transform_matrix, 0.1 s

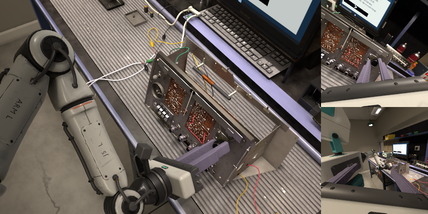R 351 -67 400, -41 91 -7, 89 38 -27, 128. L 392 569 140, 64 74 -23, 67 -38 63, 28. Camera 328 219 748, -12 58 -81, 98 21 0
right matrix: 0.222 0.886 -0.407 0.351 0.172 0.376 0.911 -0.067 0.960 -0.273 -0.069 0.400; gripper: 0.128
left matrix: -0.380 0.672 0.635 0.392 0.556 -0.382 0.738 0.569 0.739 0.634 -0.229 0.140; gripper: 0.028

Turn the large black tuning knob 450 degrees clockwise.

right matrix: 0.222 0.886 -0.407 0.350 0.172 0.376 0.911 -0.067 0.960 -0.273 -0.069 0.400
left matrix: -0.059 0.766 0.640 0.392 0.337 -0.588 0.735 0.569 0.939 0.259 -0.224 0.140; gripper: 0.001
